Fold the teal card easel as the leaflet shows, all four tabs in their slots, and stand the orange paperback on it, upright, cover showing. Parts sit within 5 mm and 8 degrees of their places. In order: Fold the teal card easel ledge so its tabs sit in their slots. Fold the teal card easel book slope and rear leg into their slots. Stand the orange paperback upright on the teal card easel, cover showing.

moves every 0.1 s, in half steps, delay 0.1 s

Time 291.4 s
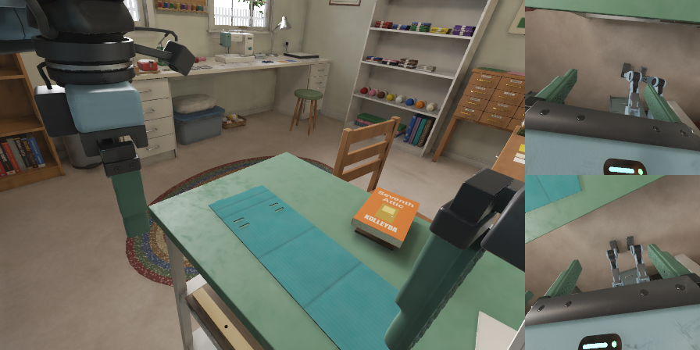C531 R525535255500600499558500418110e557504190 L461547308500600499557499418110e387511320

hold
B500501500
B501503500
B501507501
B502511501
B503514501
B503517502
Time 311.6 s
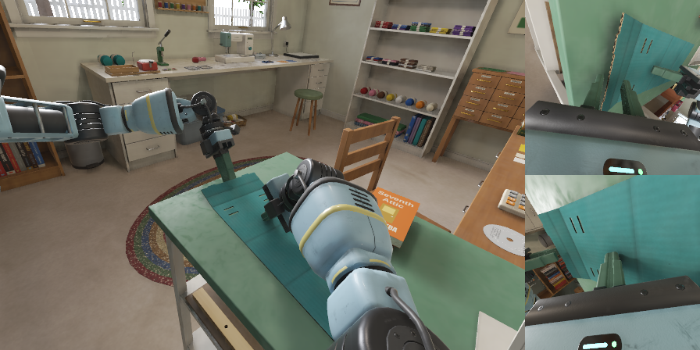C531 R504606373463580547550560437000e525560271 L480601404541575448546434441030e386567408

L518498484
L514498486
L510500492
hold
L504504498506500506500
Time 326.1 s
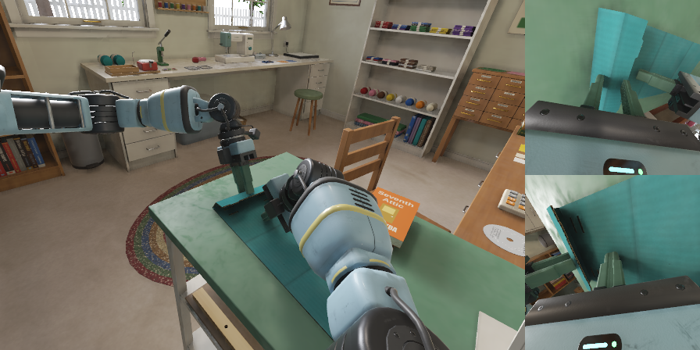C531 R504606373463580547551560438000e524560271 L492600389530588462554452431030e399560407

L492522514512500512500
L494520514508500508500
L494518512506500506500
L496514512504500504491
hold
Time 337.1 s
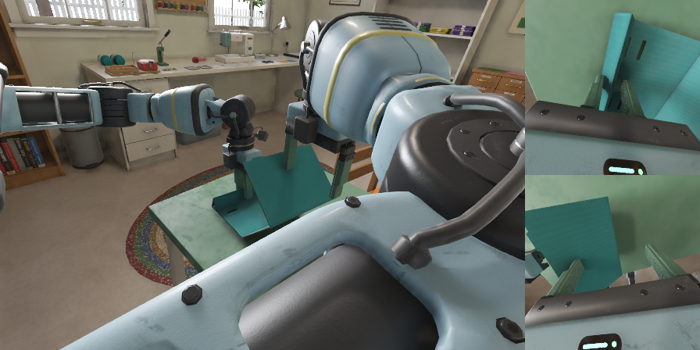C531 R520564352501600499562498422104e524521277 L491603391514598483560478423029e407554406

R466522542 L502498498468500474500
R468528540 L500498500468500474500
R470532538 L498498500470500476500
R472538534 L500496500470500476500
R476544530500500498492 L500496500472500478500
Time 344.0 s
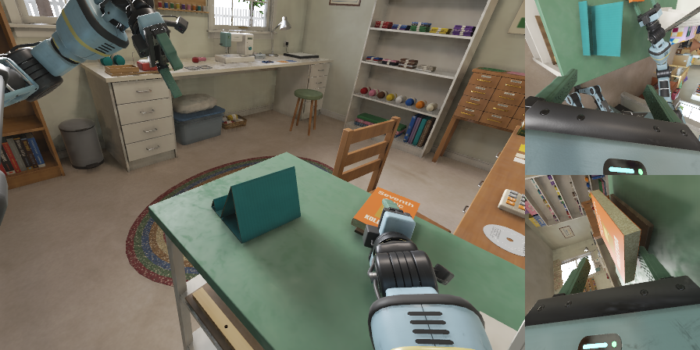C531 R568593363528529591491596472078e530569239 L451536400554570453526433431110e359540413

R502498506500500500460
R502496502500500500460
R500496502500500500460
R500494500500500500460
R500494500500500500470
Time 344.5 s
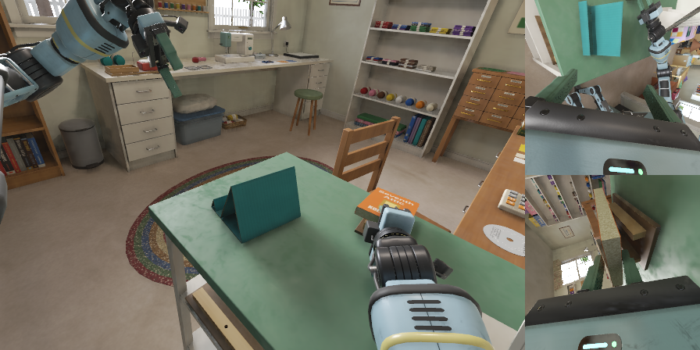C531 R569593365528529591491596472024e531568242 L451536400554570453526433431110e359540413

R500498498
R500502496
R500498498
R500484498
R500466498e512472496
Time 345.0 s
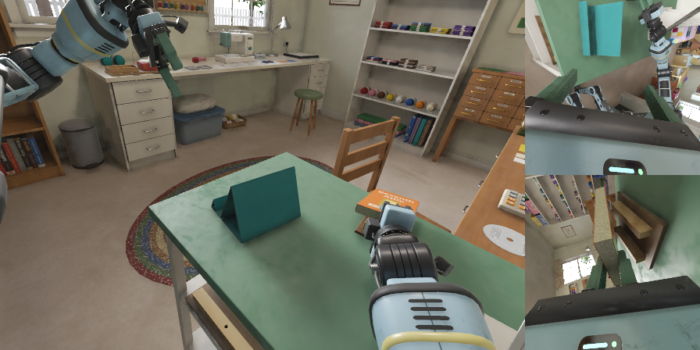C531 R569591365528528592492596474020e531567241 L451536400554570453526433431110e359540413

R500440498e516460494
R498424500
R498448500
hold
hold
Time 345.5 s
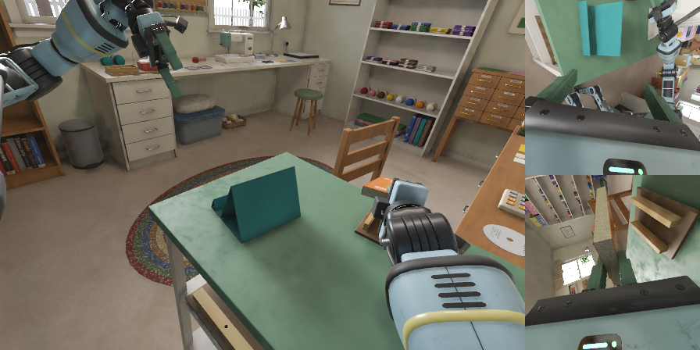C531 R569578364528530591491595471020e534559240 L451536400554570453526433431110e359540413

R500498502
hold
R500498500502500498500
R486488496504498502500 L506500498494498506491
R464472488506494512500 L516500496482494514500
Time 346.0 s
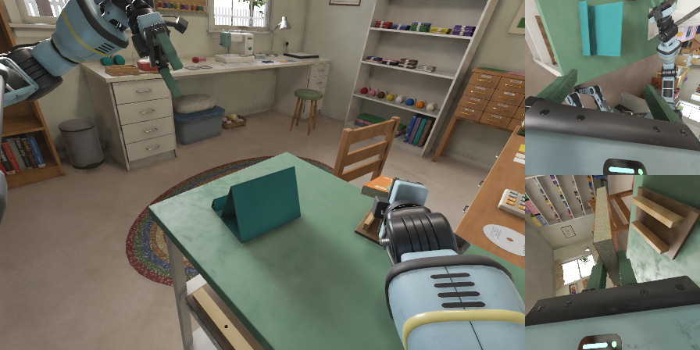C531 R568578364528529591491596472020e534560240 L451536400554570453527433431110e359540413

R448458482508490522500 L522498492472492520500
R442454482512484532500e514454464 L524498492470492522491
R438454484516480538500e514442468 L524498492470492524500
R440454482516482540500e508464470 L524498494470492524491
R438456484516482540500e498506472 L524496494470492522500
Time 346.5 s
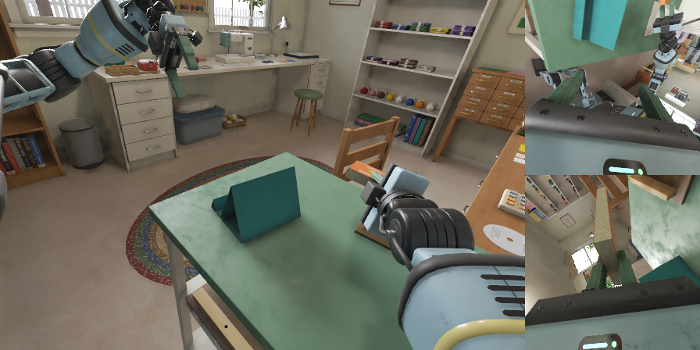C531 R553567360508525596468592479020e536551232 L457535398544566439546425452085e370541415

R436458484516482540500e492534480 L524498492470492522491
R428452483518478544500 L530494492468490524500
R416444481520474552500 L534496492462488530491
R408440479522474558500 L536494490458488532500
R406440479522474558500 L536492490458488532491
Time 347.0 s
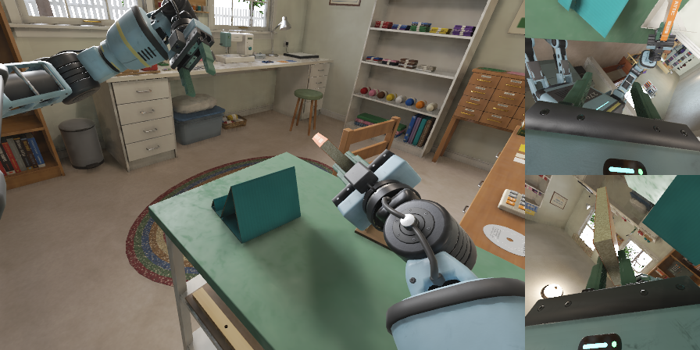C531 R533554355481507598435573482020e534559227 L465534396535553423568429482065e382541415

R406442481522472558500 L536492490458488532500e540500496
R406442485522472558500 L538494492458488532500
R410448487520474556500 L538494492458486532500
R416454487518476552500 L540494492458486532500
R434468492516480544500 L538494492460488530500
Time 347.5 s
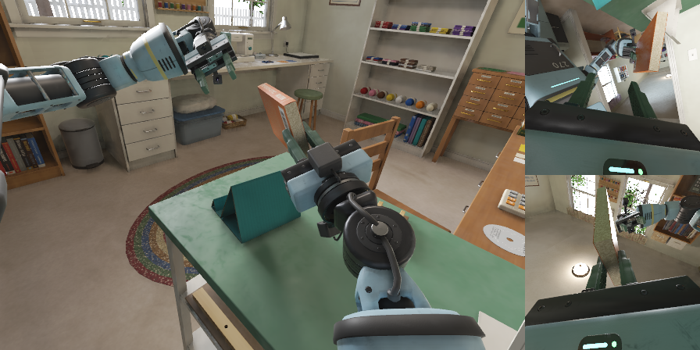C531 R508538351463473589410535473020e526577229 L476532394532529410587454516056e392543413

R460484502512486534500 L534496492462488528500
R480494504508492520500 L530498494468490524500
R492498502504496508500 L522498496476494518500
L514498496486496510500
hold
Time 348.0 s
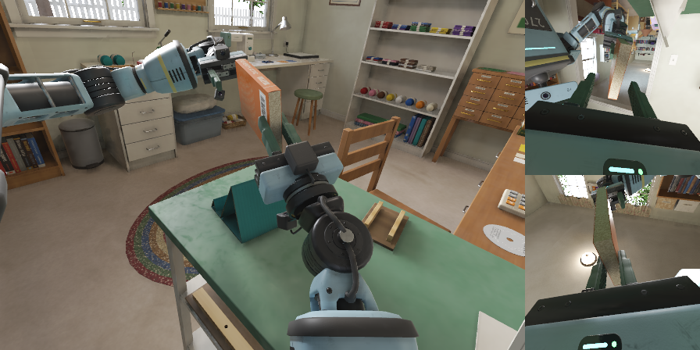C531 R500535350462458583408517466020e518588235 L484531392535510407593482533056e398547411

hold
L516504478498500500500
L532510454496500500500
L534510446
L524504452500500498460e508504498
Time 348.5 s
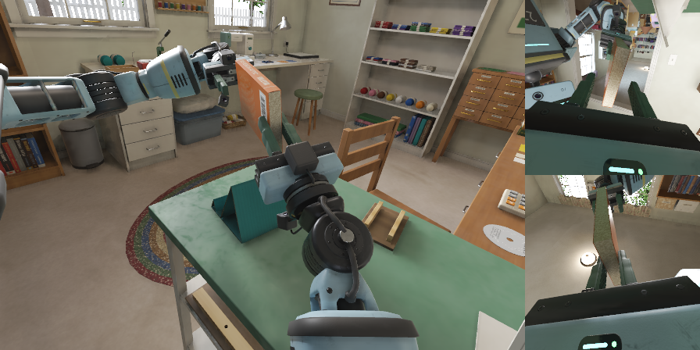C531 R500535350462458583408517466020e518588235 L488532386535507407593483534056e400549410

R500498500 L512502470500500498460
L504500486500500500460
L502502494500500500467
hold
hold
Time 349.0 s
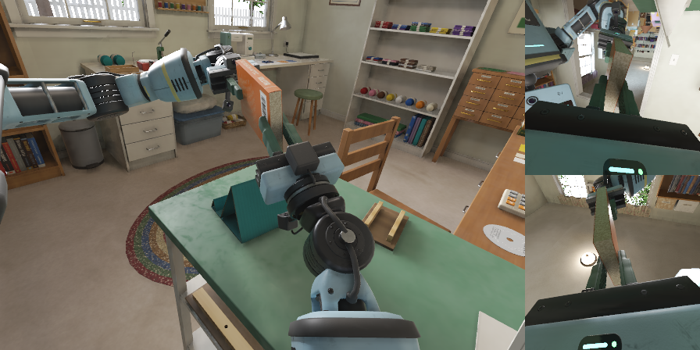C531 R500535350462459583408517466020e518588235 L491533380536507407592483534020e401550410

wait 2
R500500500500500500540
hold
L500498498
R500502498
hold
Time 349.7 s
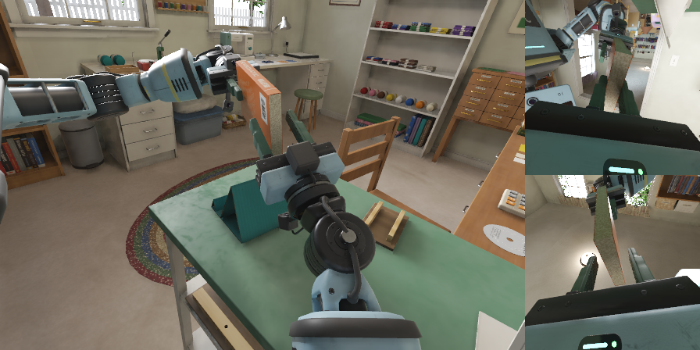C531 R500535350462459583408517466058e519588235 L491533379535508407593483533020e401550410

hold
hold
R514516470 L498498504
R530528442498500500540 L498496506500498502500
R540526438484498492540 L502490502504486510500
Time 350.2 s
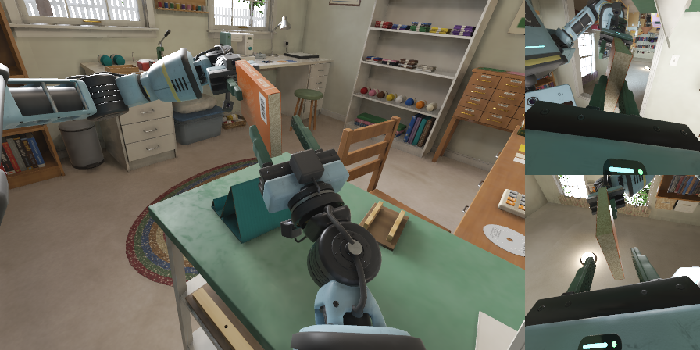C531 R503538346462459583408517466060e518589232 L491533380535508407593483534020e401550410

R546512446468494484540 L508484496508474520500
R560502448456492478534 L510478500512466528500
R574498445448492474500 L510476504514460534500
R582490443444494472500 L510474506514458536500
R580486445446494472500 L510474506514458536500
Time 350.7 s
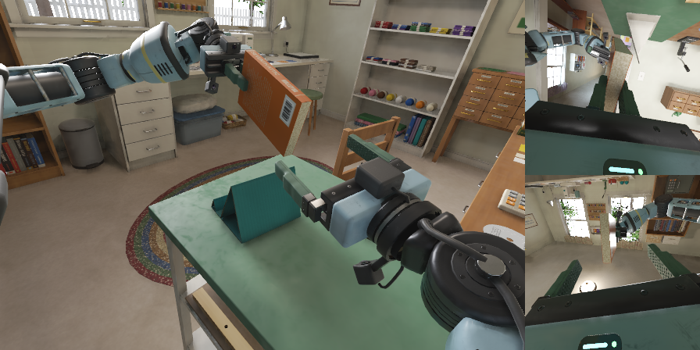C531 R519540330453499588413518454110e528566211 L493528380556529422581499558020e392541413

R564490458456494478500e518420496 L510474506514458536500
R546496470470496486500 L510476506514456536500
R522498484484498492500 L512476504514456534500
L514478500514458536500
R500500500 L518484498514458536500e526420476
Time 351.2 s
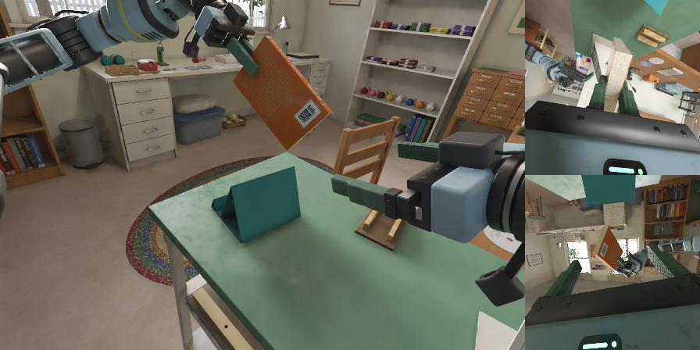C531 R531538321452532582417515446110e533547209 L496522381566560454549512586020e389521413

L520494496516456534500e534422470
L518506494516456534500e542432466
L514518494514458536500e550442462
L510526496514458536500e552448458
L506528496516458536500
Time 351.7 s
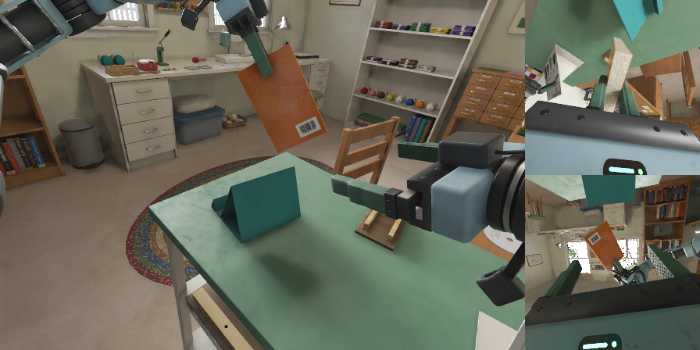C531 R531538322452532582417515446110e533547209 L501524380551585489508508599020e400501404

L502528496516458534500
L502528496516458534500
L500530498516458536500
L498530496516458536500
L496528496516458534500
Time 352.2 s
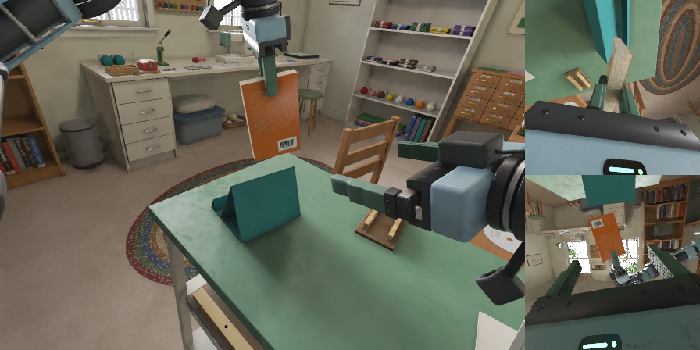C531 R531538322452531582418515446110e533547209 L501533379516597518468488594020e417492390

L496526496516458534500
L496528494514462532500
L498528492512468528500
L502528494508480518500
L504530494
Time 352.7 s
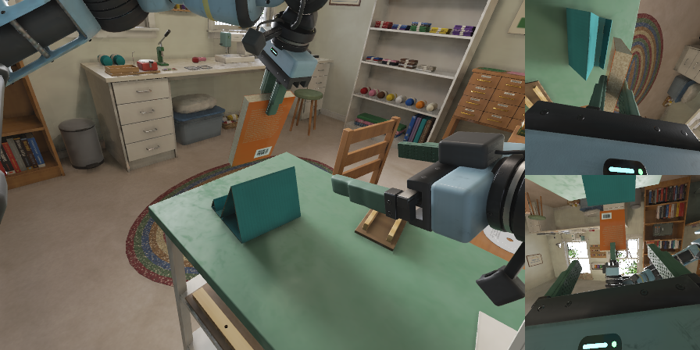C531 R531538322452531582417515446110e533547209 L501541378479593530446463576020e435495374

L504530494
L504530494
L506530494
R500500500 L506532494
L506530494
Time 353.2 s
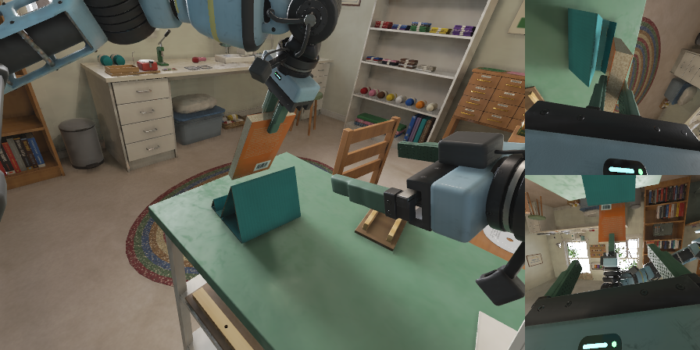C531 R531538322452531582417515446110e533547209 L502550376478593530445463575020e438499373

L504526494
L502520494
L502514496
hold
L500500500
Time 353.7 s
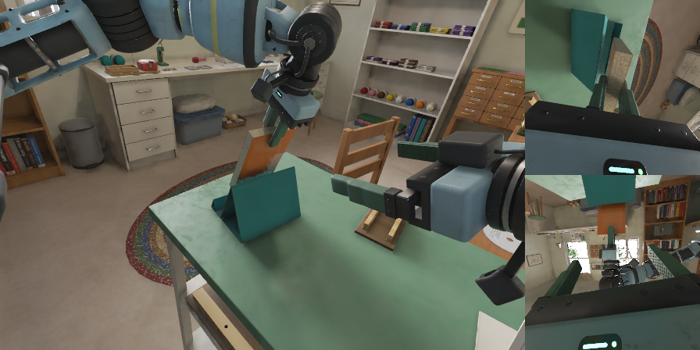C531 R531538322452531582417515446110e533547209 L503556375478593530445463575020e440502373

hold
hold
L500530496
L500558492500502498500e500516510
L498562496e502518510
L498548502
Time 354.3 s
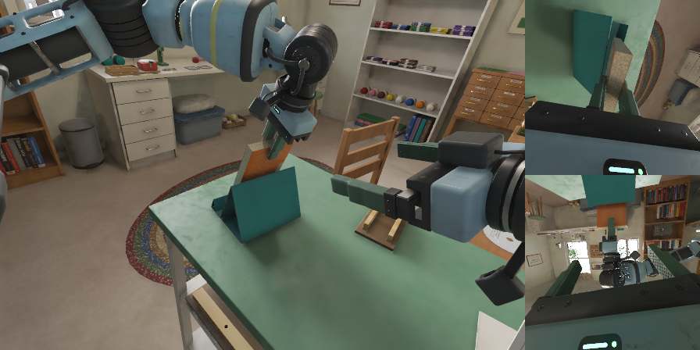C531 R531538322452531582417515446110e533547209 L503564374479593530446463575020e440504375

L496536504
L496524504
L496516504
L498510504
L500506502
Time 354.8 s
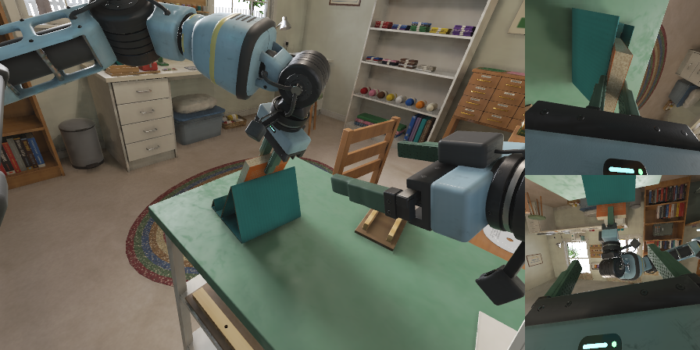C531 R531538322452531582417516446110e533547209 L502572375479593530446463575020e440508377

hold
hold
L500498500
L500492498
L498500496496500500500
L494512494490500500500
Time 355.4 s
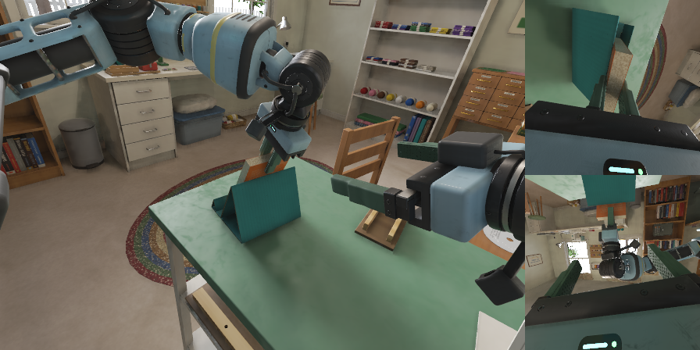C531 R531538322452531582417515446110e533547209 L502571375479593530446464576020e440508377

L496518496
L498522496
L496526498
L494530500
L494532500
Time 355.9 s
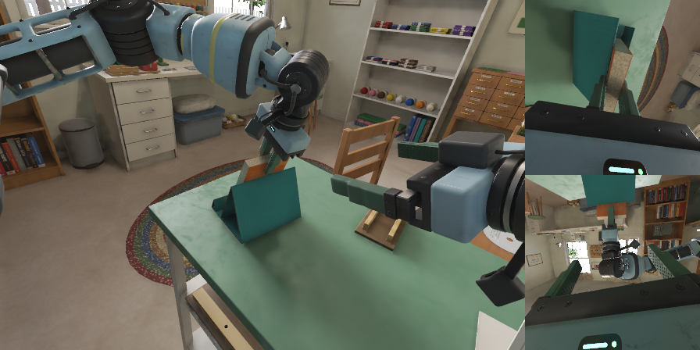C531 R531538321452531582417516446110e533547209 L502572374479594528445465576020e440508378

hold
hold
L496528500
L496524500
L498508500498500500500
L500494498500500500500
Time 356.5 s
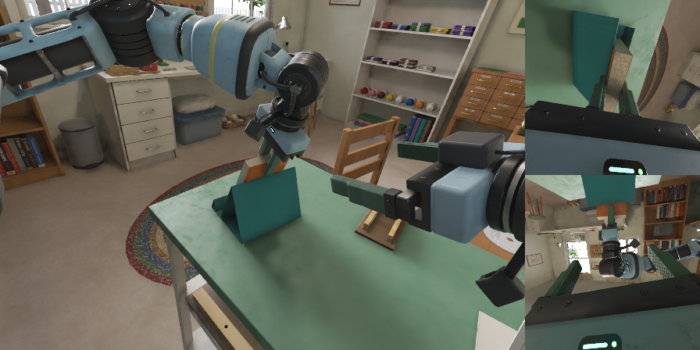C531 R531538321452531582417516446110e533547209 L502572374479594528446465576020e440509378

L500500496496502500500
L498512496494502500500
L496518496
L498522498
L498528500
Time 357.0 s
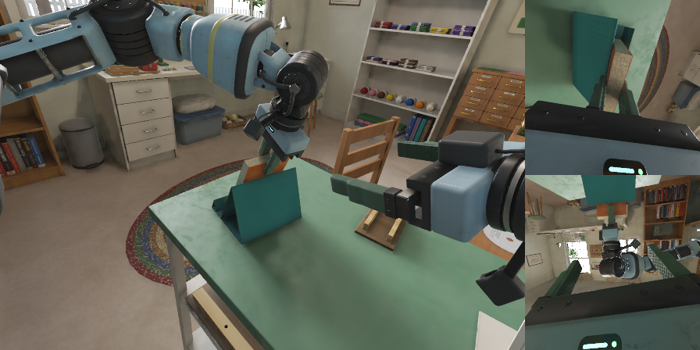C531 R531538321452531582418516446110e533547209 L502572374479594528446465577020e439508378

L496530502
L494532502
hold
hold
hold
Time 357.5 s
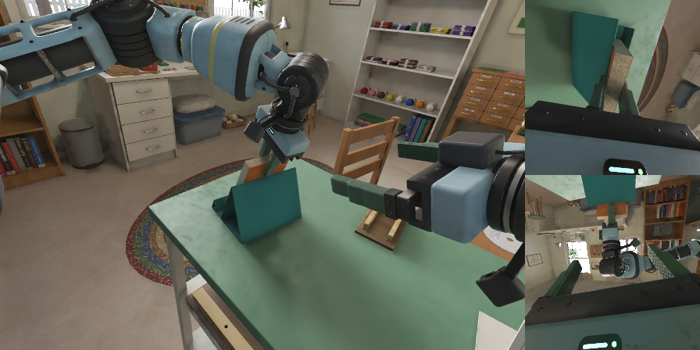C531 R531538321452531582417516446110e533547209 L502573374479594528446465576020e440509378

L498510502498500500500
L500494502502500502500
L500490502504500502500
L500492500502500500526
L500496498
hold
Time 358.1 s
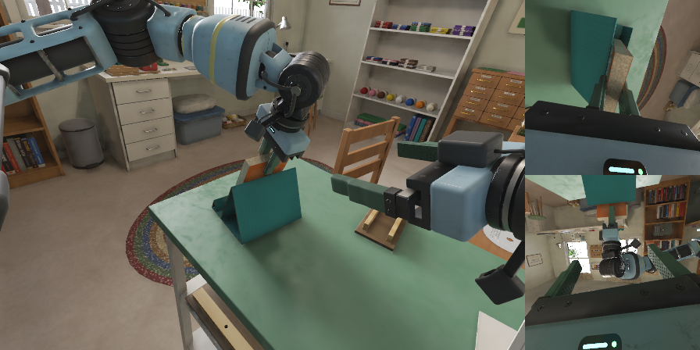C531 R531538322452531582418516446110e533547209 L502572374478593529446464576026e440508377

L500498500
L500496500
hold
hold
hold
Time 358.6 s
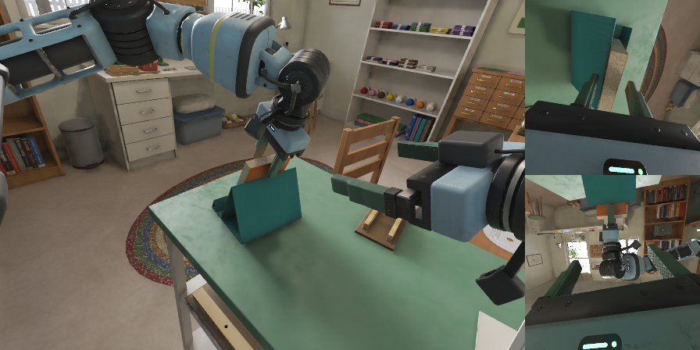C531 R531538322452531582418516446110e533547209 L502571374478593529446464576046e440508377

L506480492
L512456486
L512444484
L510446484
L510446486
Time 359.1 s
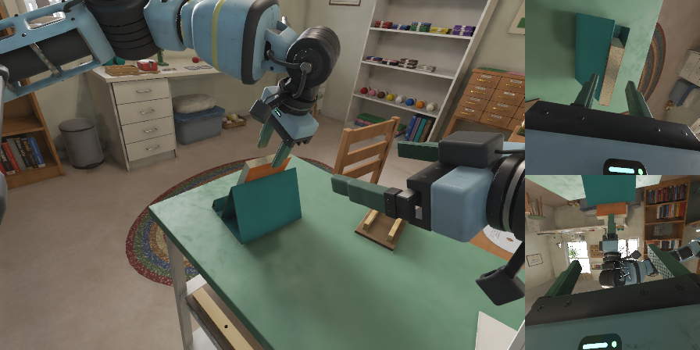C531 R531538322452531582418516446110e533547209 L504562371478593529446464576046e441505374

L510444486
L510432484
L510426484
L506452490
hold
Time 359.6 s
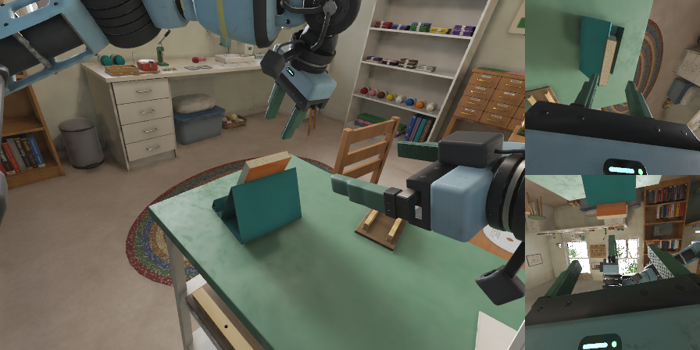C531 R531538322452531582418516446110e533547209 L506544367479593529446464576046e442499366

hold
hold
L500500500
hold
hold
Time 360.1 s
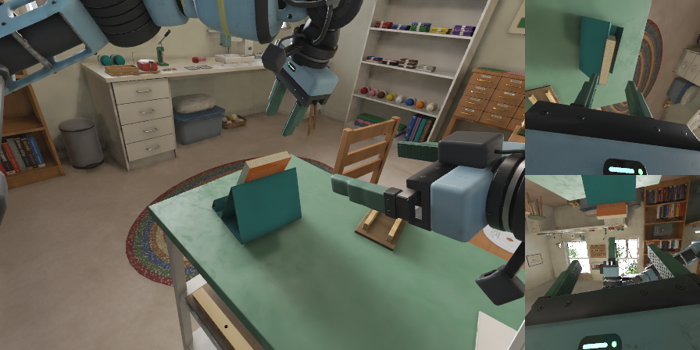C531 R531538322452531582418516446110e533547209 L506544367478593529446464576046e443499365

hold
hold
hold
hold
hold
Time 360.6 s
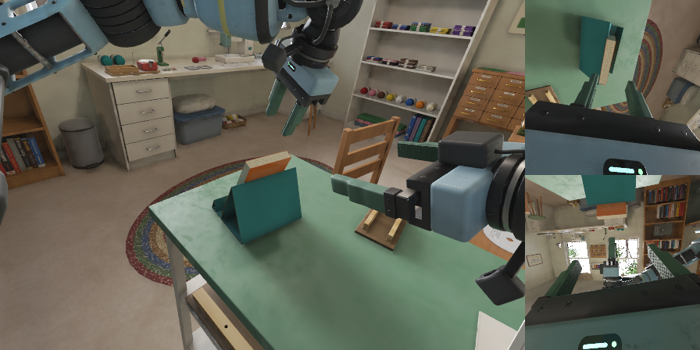C531 R531538322452531582418516446110e533547209 L506544367478593529446464576046e443499365

done
